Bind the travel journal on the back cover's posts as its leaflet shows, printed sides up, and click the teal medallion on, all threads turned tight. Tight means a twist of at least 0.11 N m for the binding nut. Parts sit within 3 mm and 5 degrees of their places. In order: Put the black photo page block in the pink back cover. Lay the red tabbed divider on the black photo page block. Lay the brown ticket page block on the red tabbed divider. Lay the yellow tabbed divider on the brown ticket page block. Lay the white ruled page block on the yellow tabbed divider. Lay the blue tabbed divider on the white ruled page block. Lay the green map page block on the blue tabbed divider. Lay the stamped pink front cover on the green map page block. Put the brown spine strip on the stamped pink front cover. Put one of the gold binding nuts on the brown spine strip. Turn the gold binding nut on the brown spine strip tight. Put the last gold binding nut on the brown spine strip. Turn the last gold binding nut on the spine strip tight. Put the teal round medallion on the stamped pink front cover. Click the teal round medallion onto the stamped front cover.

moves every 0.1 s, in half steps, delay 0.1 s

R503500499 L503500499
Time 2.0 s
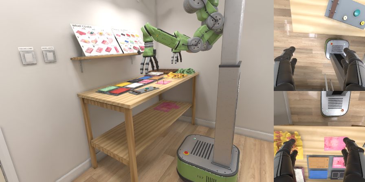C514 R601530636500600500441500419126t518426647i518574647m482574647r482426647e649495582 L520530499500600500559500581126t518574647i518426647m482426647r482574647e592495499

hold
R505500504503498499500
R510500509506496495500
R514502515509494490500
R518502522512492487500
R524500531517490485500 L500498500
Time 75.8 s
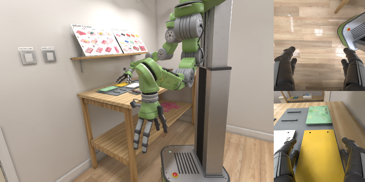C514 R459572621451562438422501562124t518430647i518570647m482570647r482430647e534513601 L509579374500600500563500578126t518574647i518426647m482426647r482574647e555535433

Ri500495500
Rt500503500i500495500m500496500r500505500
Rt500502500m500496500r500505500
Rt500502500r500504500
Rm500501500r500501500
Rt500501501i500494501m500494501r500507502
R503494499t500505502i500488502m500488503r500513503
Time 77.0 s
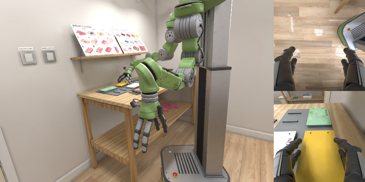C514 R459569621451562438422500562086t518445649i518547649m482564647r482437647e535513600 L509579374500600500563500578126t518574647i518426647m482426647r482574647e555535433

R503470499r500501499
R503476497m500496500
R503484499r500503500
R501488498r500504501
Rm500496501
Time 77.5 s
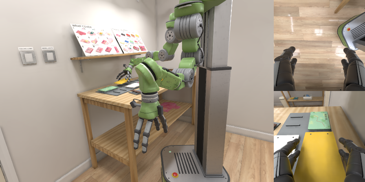C514 R459563621451562439422500562108t518438647i518561647m482564646r482435646e536510599 L509579374500600500563500578126t518574647i518426647m482426647r482574647e555535433

Rr500505501
Rm500495501r500506501
hold
Rm500494502
Rr500506502
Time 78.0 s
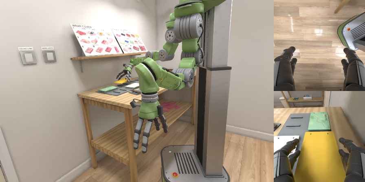C514 R459563621451562438422500562108t518438647i518562647m482564646r482436646e535510599 L509579374500600500563500578126t518574647i518426647m482426647r482574647e555535433

Rr500507502
Rm500493502
hold
R509496497r500507502
R523494488r500508502
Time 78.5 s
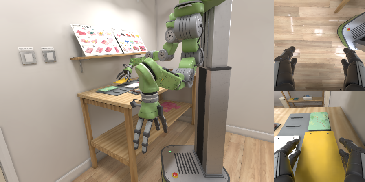C514 R459563621451562438422500562108t518438647i518562647m482564647r482436646e535510599 L509579374500600500563500578126t518574647i518426647m482426647r482574647e555535433

R540492479497500501500m500492501e532534472 Le500498500
R555488471497498501500e541538465
R568486465497496501500m500491501r500508501 Le498504499
R577484461497496503500r500509501
R583486457495496503500
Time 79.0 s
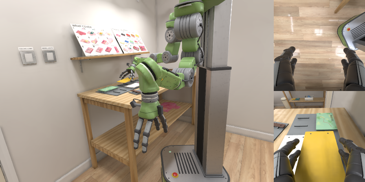C514 R470560615451561438421499562108t518438647i518562647m482563646r482436647e545516591 L509579374500600500563500578126t518574647i518426647m482426647r482574647e555534433

R583484457m500491501
R580484458496496501500r500510502
R575486463496494501500m500490502
R565488468496494501500m500490502e531496468
R550492476496496501500e523504474
